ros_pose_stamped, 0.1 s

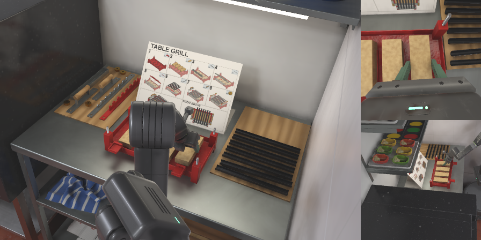R 541 -42 69, 45 -24 -86, -26 -96 13, 55. Base. Camera -440 -106 982, 78 8 -62, 15 -99 6
pose: {position: {x: 0.5410, y: -0.0424, z: 0.0691}, orientation: {x: 0.958, y: -0.110, z: 0.248, w: 0.095}}
gripper: {position: 0.0552}
base: {forward: 0.0000, left: 0.0000, turn_left: 0.000}

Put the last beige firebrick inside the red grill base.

pose: {position: {x: 0.5409, y: -0.0422, z: 0.0678}, orientation: {x: 0.958, y: -0.110, z: 0.248, w: 0.095}}
gripper: {position: 0.0452}
